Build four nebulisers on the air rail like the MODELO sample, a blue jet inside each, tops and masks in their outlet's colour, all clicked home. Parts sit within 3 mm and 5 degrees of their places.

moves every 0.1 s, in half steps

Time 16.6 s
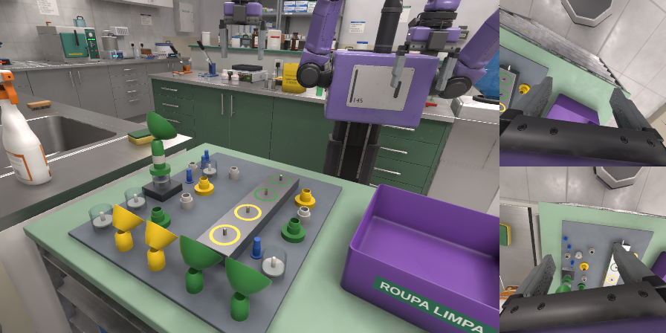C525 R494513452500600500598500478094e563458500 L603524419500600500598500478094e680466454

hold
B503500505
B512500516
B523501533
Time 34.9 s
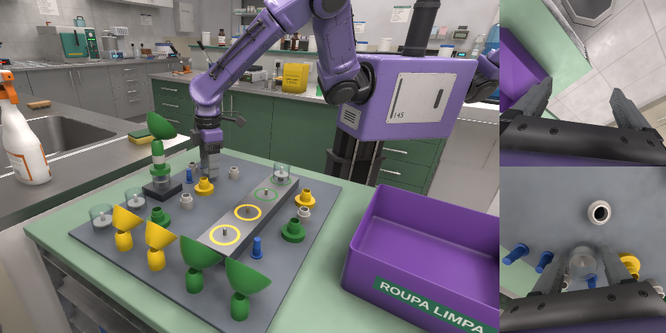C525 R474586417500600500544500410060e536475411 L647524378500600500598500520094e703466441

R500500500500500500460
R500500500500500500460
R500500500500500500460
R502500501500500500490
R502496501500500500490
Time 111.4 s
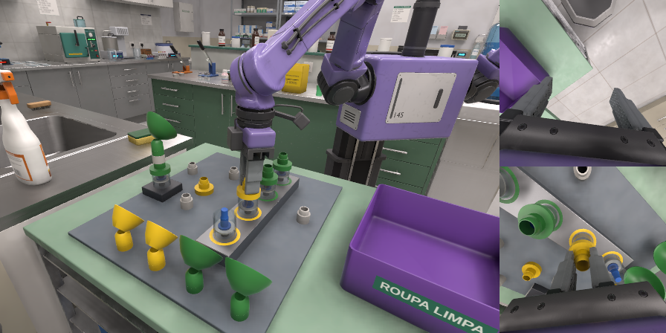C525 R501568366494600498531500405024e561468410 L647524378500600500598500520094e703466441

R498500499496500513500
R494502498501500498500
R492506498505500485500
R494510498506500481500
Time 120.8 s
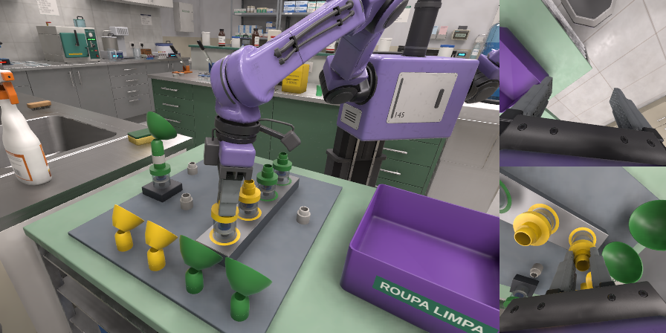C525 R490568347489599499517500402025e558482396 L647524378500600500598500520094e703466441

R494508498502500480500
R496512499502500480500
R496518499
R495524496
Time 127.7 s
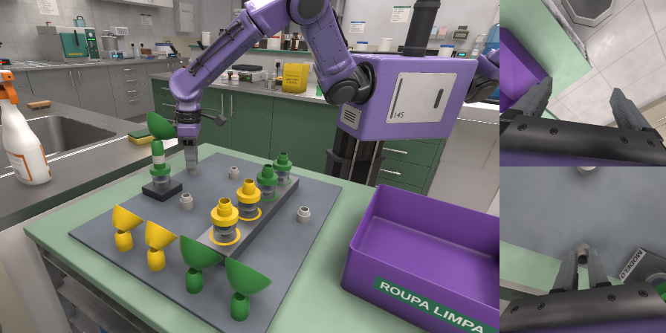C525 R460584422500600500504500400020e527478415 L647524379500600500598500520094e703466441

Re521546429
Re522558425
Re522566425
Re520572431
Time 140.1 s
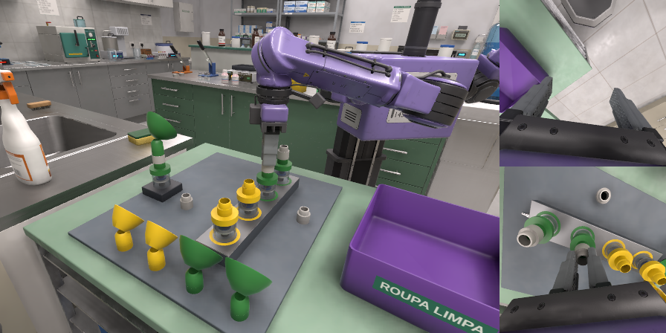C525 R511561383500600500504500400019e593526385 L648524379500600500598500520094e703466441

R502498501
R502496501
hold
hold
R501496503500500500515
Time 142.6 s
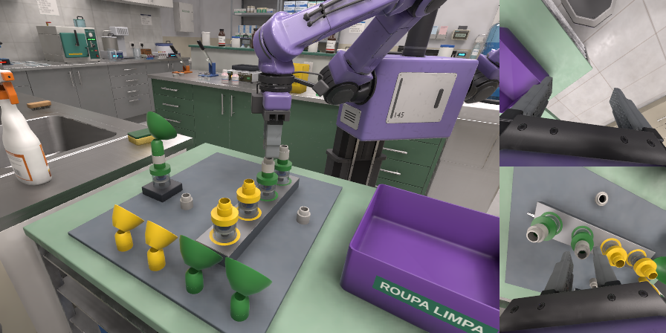C525 R512555383500600500505500400034e587472410 L647524378500600500598500520094e703466441

Re431430583
R514492490500492500500e447446573
R538484474500478500500e480466556
R560480458500464500500
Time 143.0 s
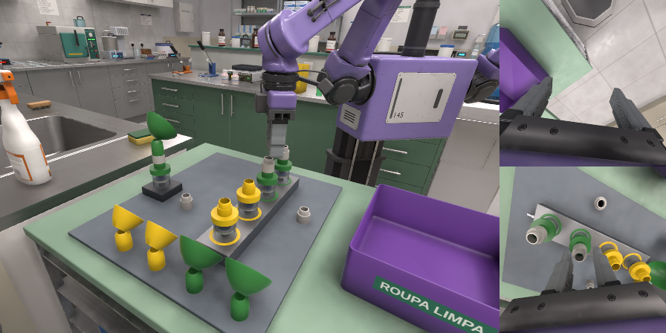C525 R515554381500600500511500401034e578463422 L647524379500600500598500520094e703466441

R574488448500456500500
R579508446500454500500
R574538448500456500500
R560568458501464498500
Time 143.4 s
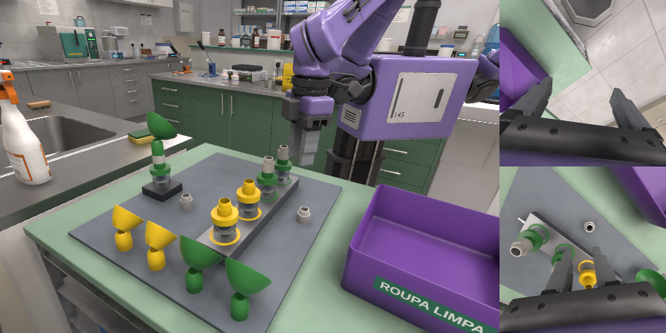C525 R528556372499600500536500407034e582462424 L647524379500600500598500520094e703466441

R538598473501476498500
R519606487e485524449
R508596496498494499500e483524450
R502568501e486518464
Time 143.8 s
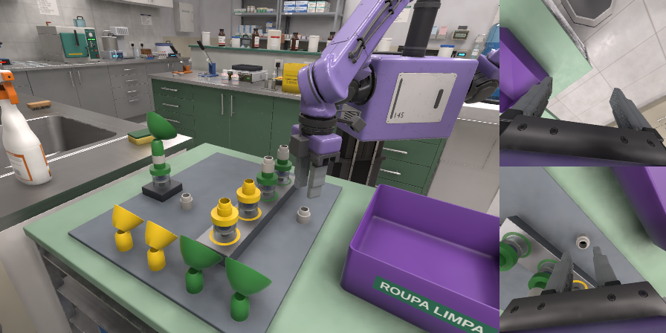C525 R531573369500600500544500410034e580466417 L647524378500600500598500520094e703466441

R501536503e490508480
R499514502e496504492
Re498502499
R500500500
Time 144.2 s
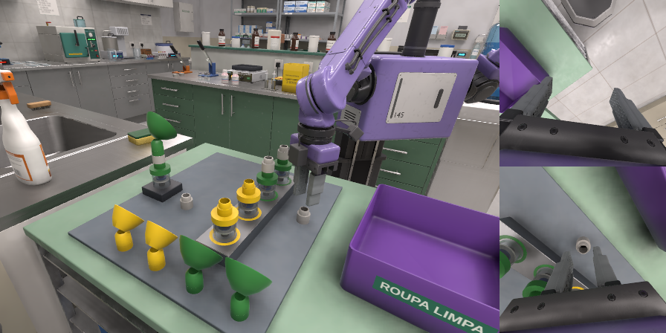C525 R531576370500600500544500410034e579467414 L647524379500600500598500520094e703466441

hold
R500502500
R500518500
R500536500
R500548500
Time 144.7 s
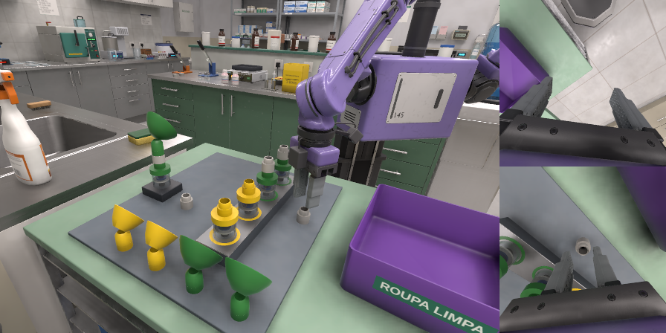C525 R531578370500600500544500410034e578468413 L647524379500600500598500520094e703466441

R501548498
R501534498
R500518500
hold
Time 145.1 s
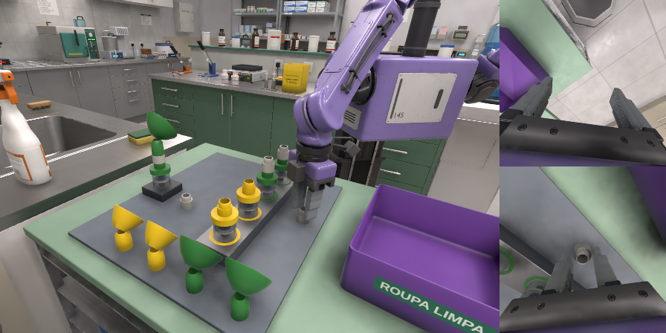C525 R531584369500600500544500410034e575470409 L647524378500600500598500520094e703466441

R502500501500500500466
hold
R500500500
hold
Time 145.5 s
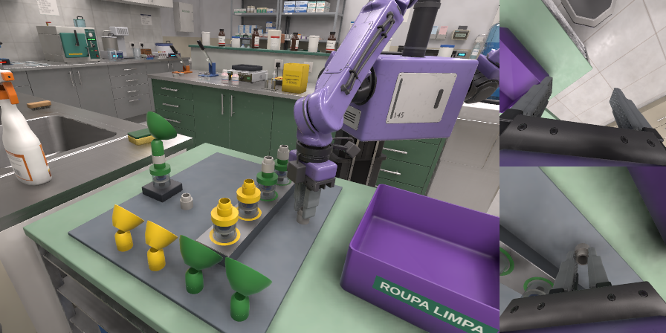C525 R532585369500600500544500410020e575470409 L647524378500600500598500520094e703466441

R500496500
R500480500
R500460500
R500432500
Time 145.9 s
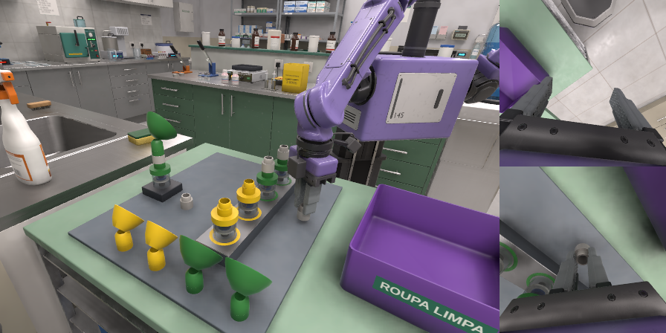C525 R532582369500600500544500410020e576469411 L647524378500600500598500520094e703466441

R500412500
R496398501
R489394501
R470400496e506482533
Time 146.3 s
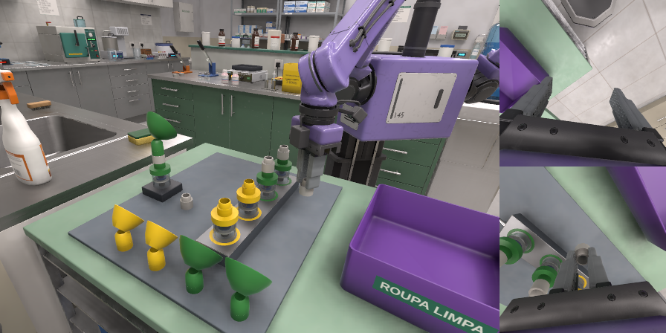C525 R531564369500600499544499410020e580465419 L647524379500600500598500520094e703466441

R446410493
R417434490
R395460487
R380482486
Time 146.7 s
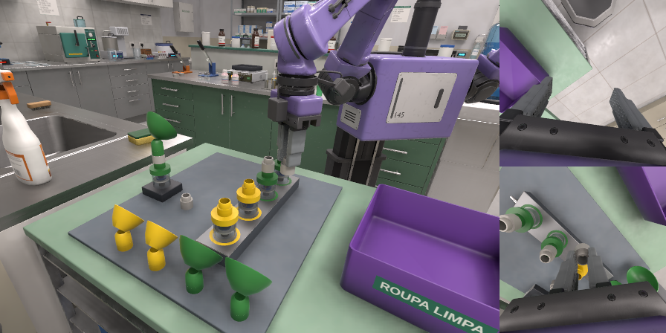C525 R517553367501600500544500410020e574463420 L647524379500600500598500520094e703466441

R379496484
R403510487
R433522493
R465520497
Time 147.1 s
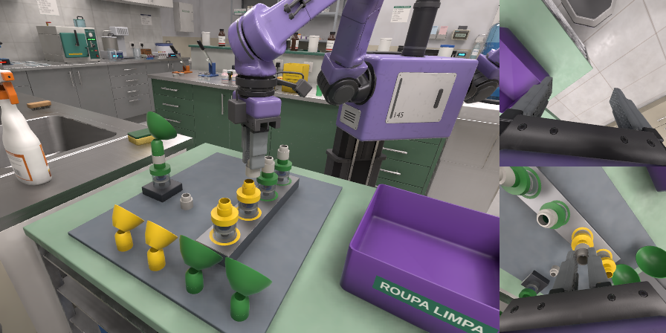C525 R502555366501600500544500410020e561465415 L647524378500600500598500520094e703466441

hold
hold
hold
hold
R501506498
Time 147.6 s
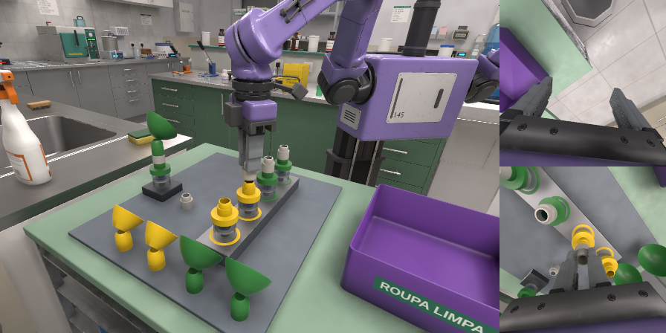C525 R501556366500600500544500410020e560466414 L647524379500600500598500520094e703466441

R501512498
R503518499
R502518501
R500520500
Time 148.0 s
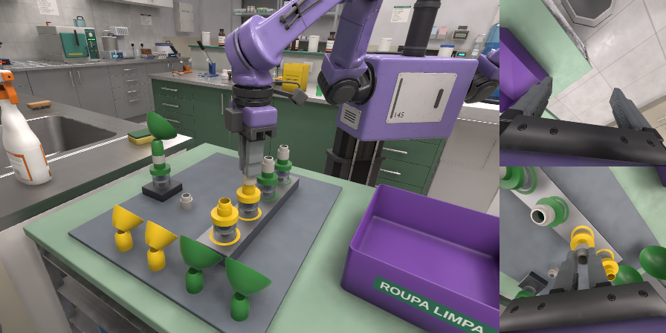C525 R501559365500600500544500410020e559467413 L647524378500600500598500520094e703466441

R499520502
R498524499
R497530497e499512483
R494536494e496516480
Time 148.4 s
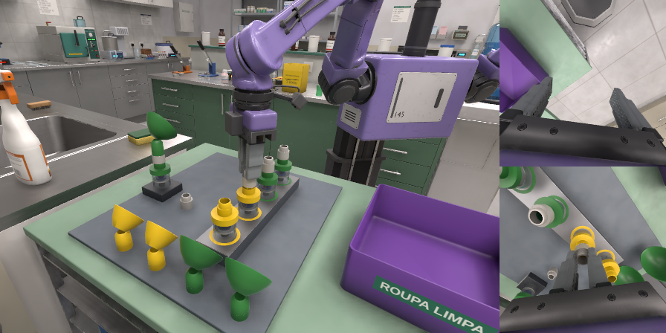C525 R501560365500600499544500410020e559467412 L647524379500600500598500520094e703466441

R494540494e494516479
R492538493500502500500e492512487
R494532494
R495522496
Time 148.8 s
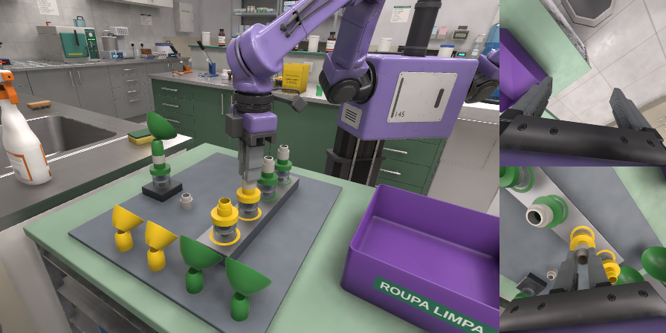C525 R501561365499600499544500410020e559468410 L648524380500600499598501520094e703466441

R499512497
R500504500
R502498501
hold
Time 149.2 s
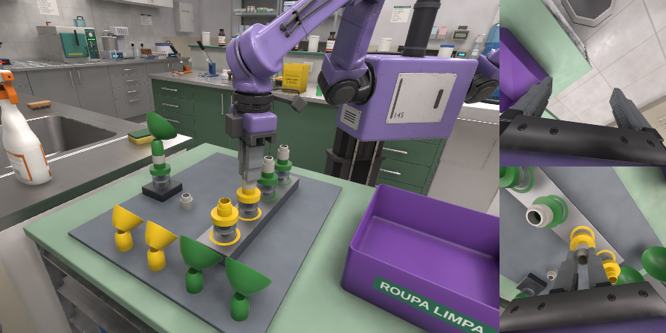C525 R501561365499600499544500410020e560468412 L647524379500600500598500520094e703466441

hold
hold
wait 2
R502498501501500498514
hold
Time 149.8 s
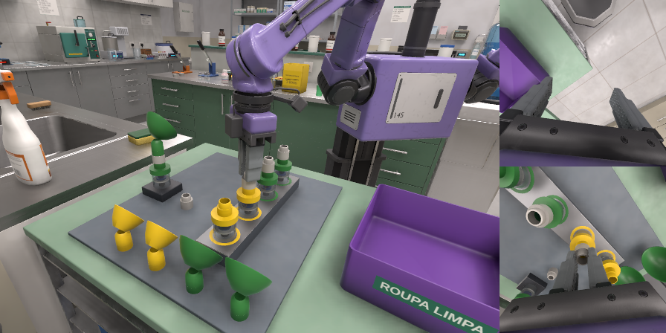C525 R501561365499600499544500410032e560468412 L647524378500600500598500520094e703466441

hold
hold
R497490501
R497472503
R480458508
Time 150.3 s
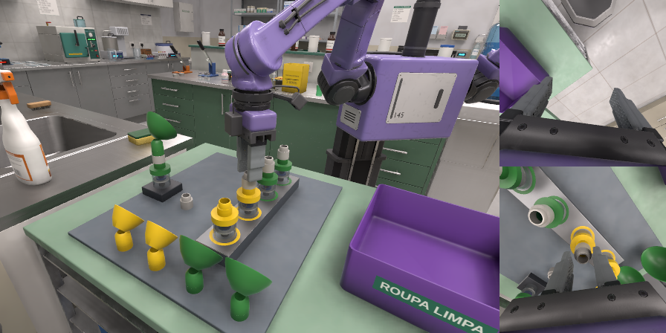C525 R501559365500600500544500410034e560467412 L647524378500600500598500520094e703466441

R451452520
R420462533500500500503
R396478542
R386496547
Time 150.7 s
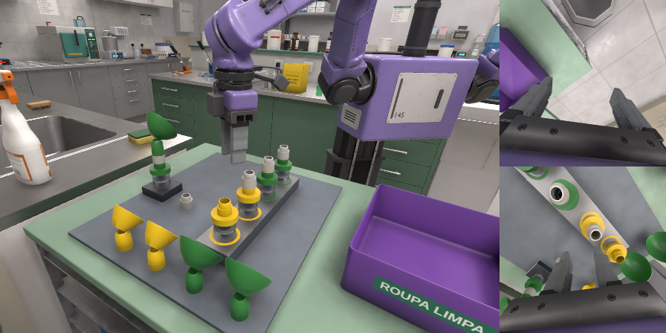C525 R490553370500600499544499410037e554466415 L647524379500600500598500520094e703466441

R384510546
R391528544
R405550539
R427576531
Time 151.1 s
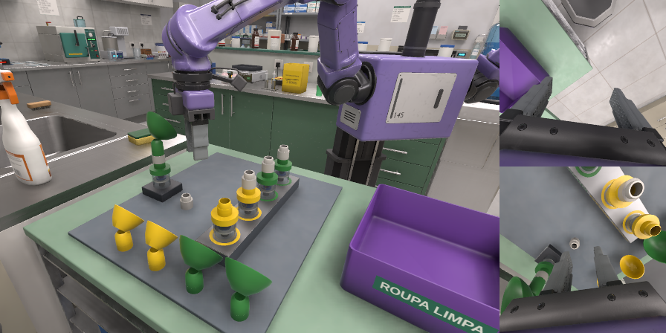C525 R472556377501600499544499410037e540470415 L647524379500600500598500520094e703466441

R451596522e449544475
R471598512e462540473
R488586505e475534475
R497560501e482522484
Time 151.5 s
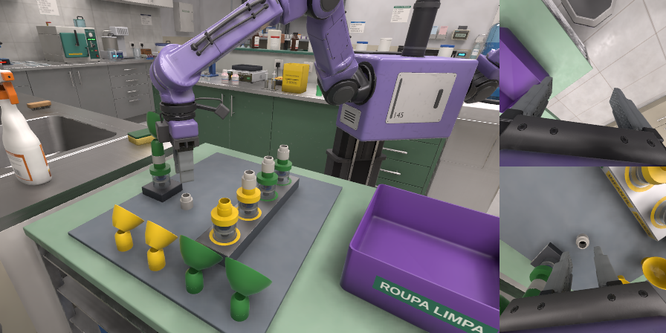C525 R465571380500600500544500410037e532477412 L647524378500600500598500520094e703466441

Re492512493
R502512501
R502502501500500500500
hold
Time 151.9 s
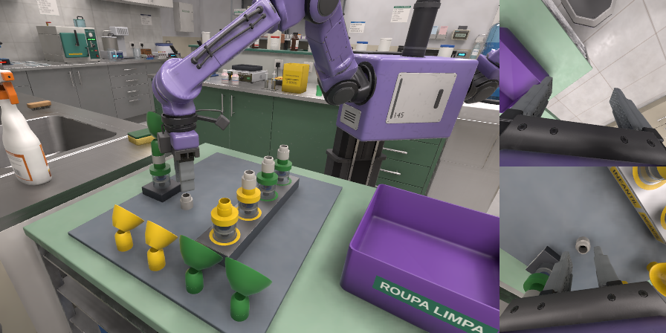C525 R465576380500600500544500410037e531479411 L647524379500600500598500520094e703466441

hold
R500518500
R500536500
R500550500
R498550499
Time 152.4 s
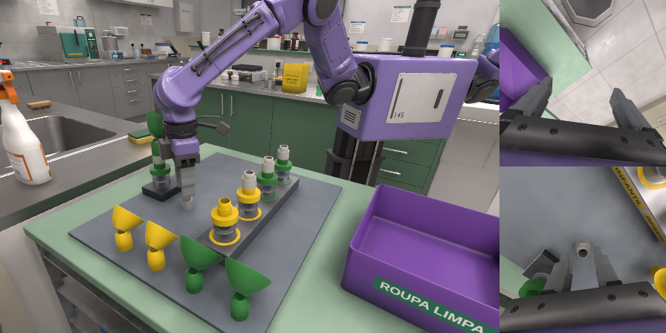C525 R465580380500600500544500410037e530480410 L647524379500600500598500520094e703466441

R500536500
R500518500
hold
R500500500500500500463
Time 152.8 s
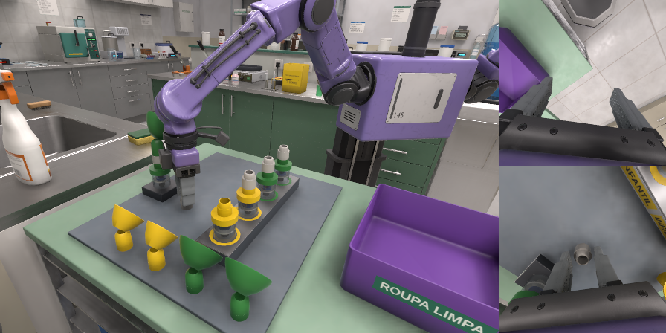C525 R465585380500600500544500410037e528482409 L647524378500600500598500520094e703466441

hold
R500500500
hold
R500496500
R500476500
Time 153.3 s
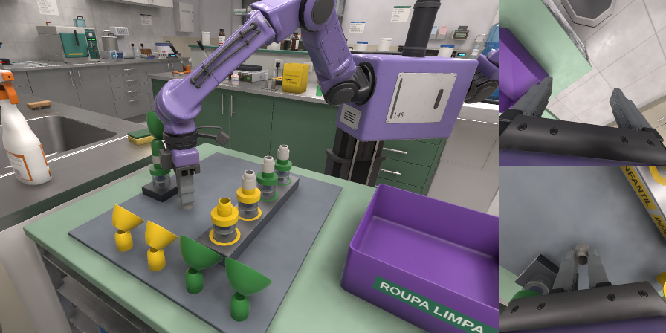C525 R465585380500600500544500410020e528482409 L647524378500600500598500520094e703466441

R500452500
R502420501
R503398499
R509386490
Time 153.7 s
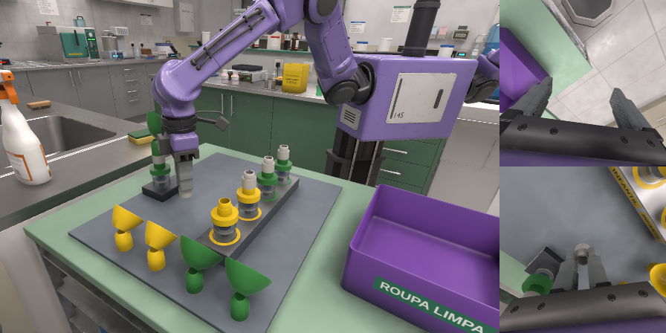C525 R465574380500600500544500410020e531478411 L647524378500600500598500520094e703466441

R518384478
R536400455
R554418429
R572448408
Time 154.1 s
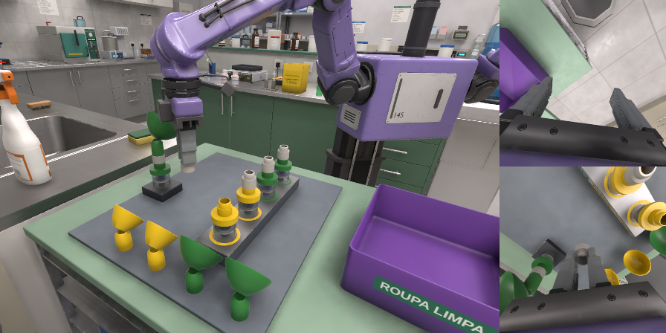C525 R470556374500600500544500410020e538473413 L647524379500600500598500520094e703466441

R581472394
R587492387500500500500e546514456
R585500389e542520455
R571514410
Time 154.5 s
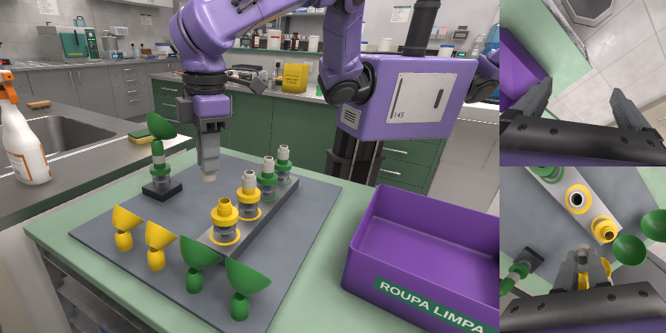C525 R484553356500600500544501410020e546474407 L647524378500600500598500520094e703466441

R550522436
R528520467
R511512487
hold
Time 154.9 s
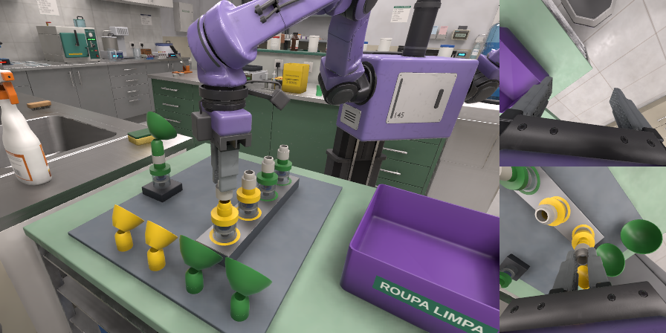C525 R490556347500600500544500410020e548477403 L647524378500600500598500520094e703466441

hold
hold
R500506500
R500512500
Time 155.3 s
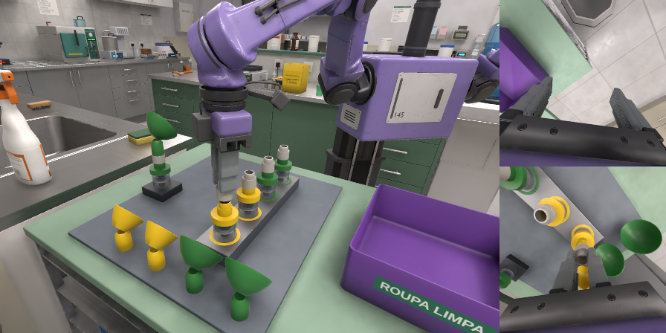C525 R490556347500600500544500410020e548477403 L647524378500600500598500520094e703466441

R500516500
R500518500
R502520501
R500522500
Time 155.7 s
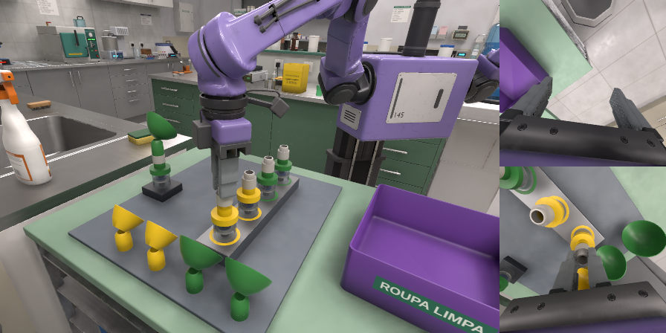C525 R490559347500600500544500410020e548478402 L647524379500600500598500520094e703466441

R499526497
R497532497500500500500
R494538494
R492544493
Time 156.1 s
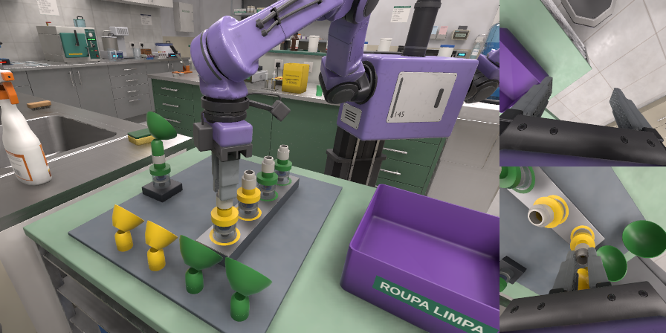C525 R490560347499600499544500410020e547478402 L648524379500600499598500520094e703466441

R492544493
R492538493
R496522494
R499510497
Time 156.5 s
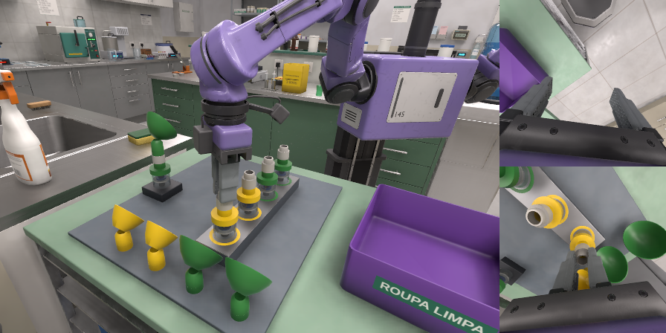C525 R490561347499600499544500410020e547479401 L648524380500600499598500520094e703466441

R500504500
R502498501
hold
R502496501
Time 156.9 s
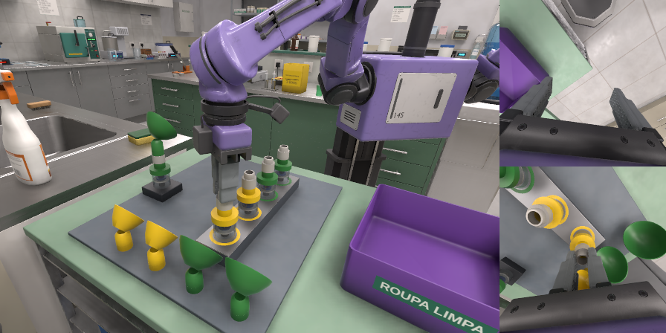C525 R490561347499600499544500410020e548478402 L647524378500600500598500520094e703466441

hold
hold
R502496501500500500514
hold
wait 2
